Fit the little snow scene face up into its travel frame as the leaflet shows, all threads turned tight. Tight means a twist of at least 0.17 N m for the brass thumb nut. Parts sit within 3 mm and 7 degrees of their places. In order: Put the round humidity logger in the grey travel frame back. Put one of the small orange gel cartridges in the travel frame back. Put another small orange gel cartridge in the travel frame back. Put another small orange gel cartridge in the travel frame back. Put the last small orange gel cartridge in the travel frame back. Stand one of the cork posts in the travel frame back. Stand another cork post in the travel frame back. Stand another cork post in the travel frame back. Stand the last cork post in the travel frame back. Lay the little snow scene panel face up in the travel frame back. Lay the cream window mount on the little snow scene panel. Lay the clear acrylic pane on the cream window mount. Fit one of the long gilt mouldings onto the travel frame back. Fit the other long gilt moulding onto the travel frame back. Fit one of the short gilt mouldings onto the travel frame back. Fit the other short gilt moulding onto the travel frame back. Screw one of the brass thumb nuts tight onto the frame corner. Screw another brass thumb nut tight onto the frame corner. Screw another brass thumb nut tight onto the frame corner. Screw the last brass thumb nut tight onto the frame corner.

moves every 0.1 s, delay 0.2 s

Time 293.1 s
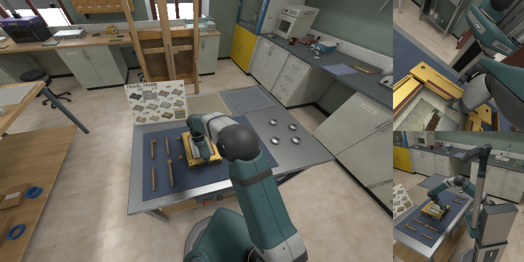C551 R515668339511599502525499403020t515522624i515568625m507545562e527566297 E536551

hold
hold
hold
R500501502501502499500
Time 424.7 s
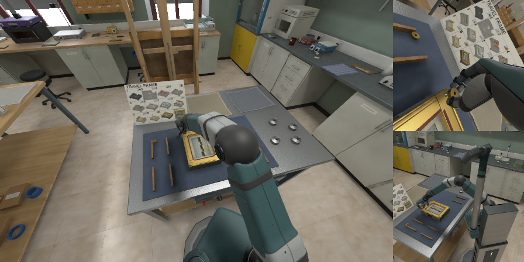C551 R480666389513598514437497578019t515525624i525558626m507559625e525564295 E536551

R500506500
R500503500
hold
hold
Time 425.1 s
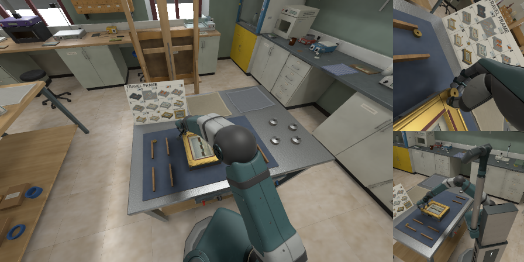C551 R479668389513598514437497578019t515525624i525558626m507559625e524565296 E536551

hold
R499501499498501500500t501506499i499496499m500498499
R498501498497503502500t500502500i500499500m500499500
R499499498500507507500t500499500i500501500m500501500
R502497499504511512500t501497500i500504500m500503500
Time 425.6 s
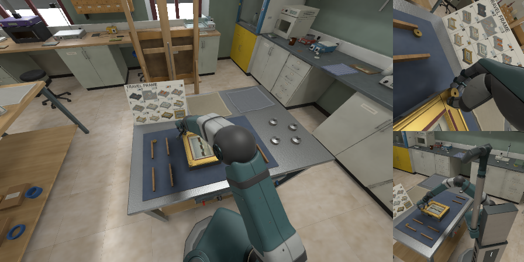C551 R479668388511599512440498580020t514524625i525558626m507560625e524566296 E536551

R504494501505513514500t501495500i500506500m500505500
R504493503505512514500t501490500i500516500m500514500
R502495504504509511500t500495500m500512500
R500497504502505506500t500499500i499509499m500507500
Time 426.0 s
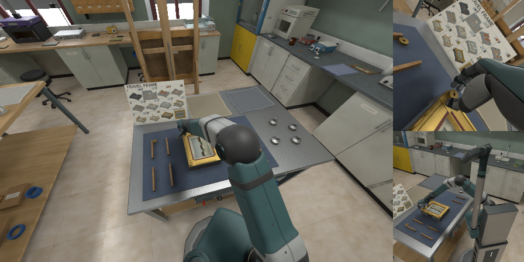C551 R479666389494598518457481588038t515517625i525569626m507570625e526563295 E536551

R494499504501501502500t500503500
R489500505500499501500
R487500506
R489500509500499500500t500506499
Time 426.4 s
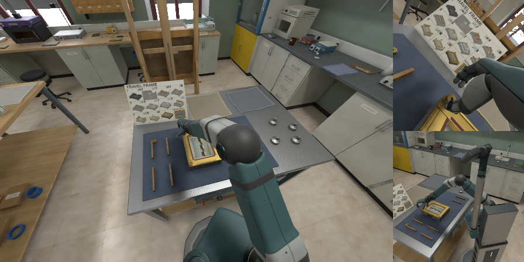C551 R477665391491598519459479589045t515515625i524574625m507574625e525564295 E536551

R493501512t500508499
R498501513501500500500t498509499
R504501512501501500500t496508499
R508501510
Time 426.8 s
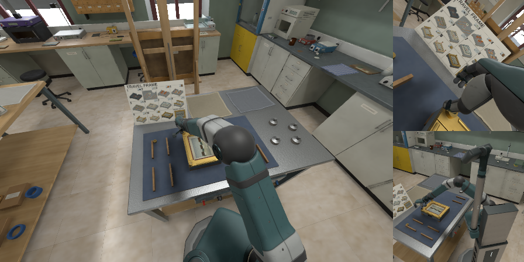C551 R474665396491598519459479589040t520519624i524574625m507574625e524567297 E536551

R512500507500501500500t492503499
R513500502500502500500t495500500
R511500496t497497500
R509500492t499496501
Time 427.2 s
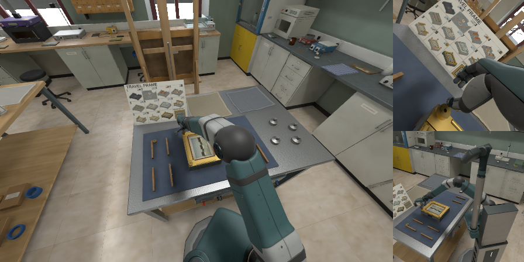C551 R478665398491598519462479590034t514525623i524574625m507574625e525567298 E536551

R506501489t500494501
R501501488t501493501
R496501488500499500500t503491502
R492501489500498500500t505490502
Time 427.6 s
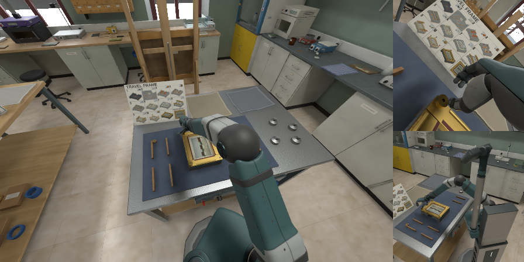C551 R480665394491598520462478590034t510526623i524574625m507574625e526564296 E536551

R488502492499498500500t508491502
R486504497499498500500t509493501
R487505503t509494501
R489505507500499500500t510497501
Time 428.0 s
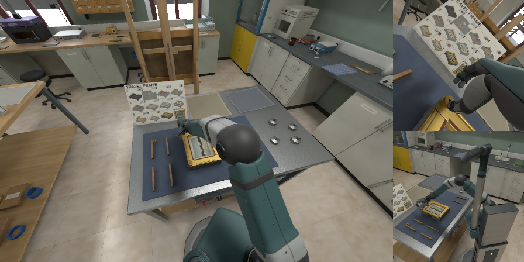C551 R477664392491598519459479589042t510517624i524574625m507574625e525564295 E536551

R492506510t511501501
R496505513t508505500
R504502513501502501500t501505500
R509499509t498505499
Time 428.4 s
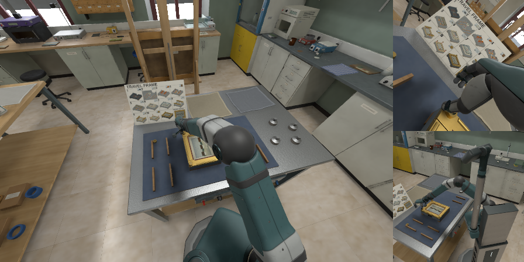C551 R474666396491598519459479589044t523515625i524574625m507574625e524567297 E536551

R511499506500502500500
R513500502500502500500t494502500
R513499497t492498500
R511499491t489495501
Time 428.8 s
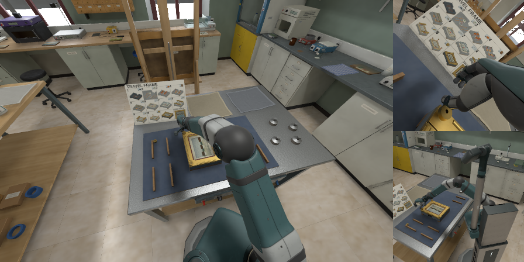C551 R479666398491598519462479590034t524526623i524574625m507574625e526568298 E536551

R506501488t488492501
R502503486t489489501
R497503486499498499500t493485502
R492502488t498485502
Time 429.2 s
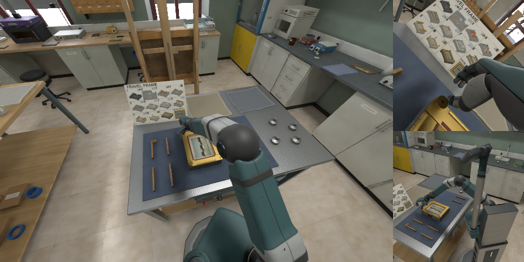C551 R480665394491598520462478590033t510526623i524574625m507574625e526565296 E536551

R488502492500498500500t502488501
R487502497500498500500t505493501
R487501503t506499501
R489500507500499500500t506503500
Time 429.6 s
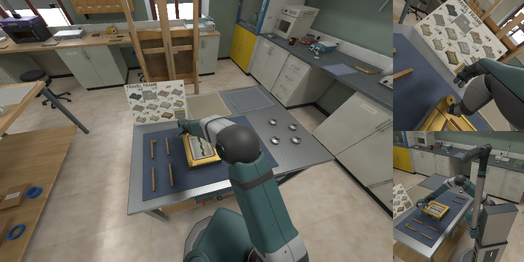C551 R476666391491598519459479589050t510509625i524574625m507574625e525564295 E536551

R494499511t505507500
R499499513501501500500t502510500
R504500513t499511499
R508500510500502500500t496511499
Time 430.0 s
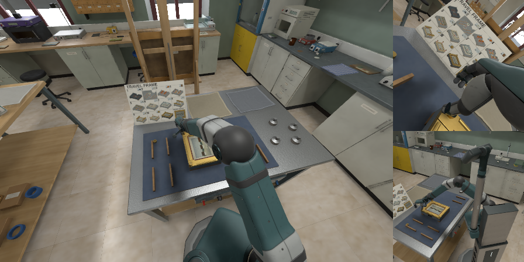C551 R474666395491598519459479589049t520511625i524574625m507574625e524567297 E536551

R512500507500502500500t492510499
R514500503
R513500496500501500500t490501500
R510500491t493497500
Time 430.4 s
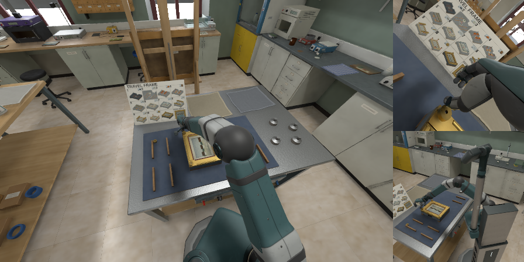C551 R478666398491598519461479590034t518525624i524574625m507574625e525568298 E536551

R506499489t495495500
R502500488t499494501
R496500488500498500500t501494501
R492500489t504493501
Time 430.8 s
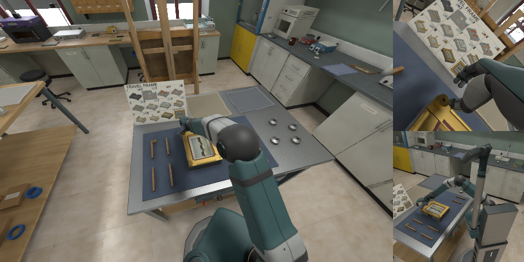C551 R481666394491598519462479590035t509524623i524574625m507574625e526565297 E536551

R493501488500498500500t507493501
R497504488t509494501
R502506492t508495501
R505505497t503499500
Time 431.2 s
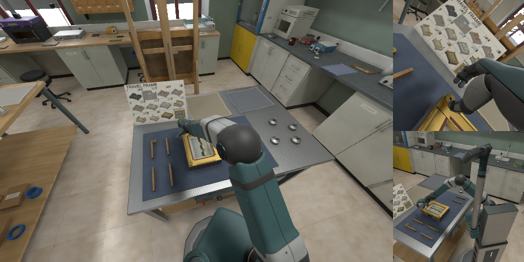C551 R479666389491598519459479589041t513518624i524574625m507574625e526563295 E536551

R505503499500501500500t500502500
hold
Rt499502500
hold
